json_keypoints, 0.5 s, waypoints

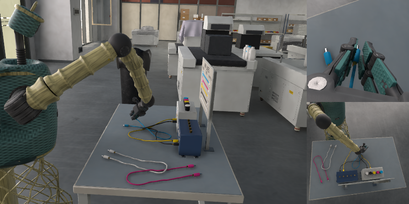R 684 199 71, -21 71 -67, 95 30 3, 14. Base. Camera 265 -1497 726, 30 91 -30, 95 -30 3
{"arm": {"points": [709.0, 113.5, 152.0, 668.2, 193.4, 70.6, 700.3, 203.7, 71.6]}, "base": [0.0, 0.0, 0.000]}

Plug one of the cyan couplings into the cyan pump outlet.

{"arm": {"points": [713.9, 128.8, 177.3, 739.7, 213.2, 95.4, 758.5, 206.6, 97.0]}}
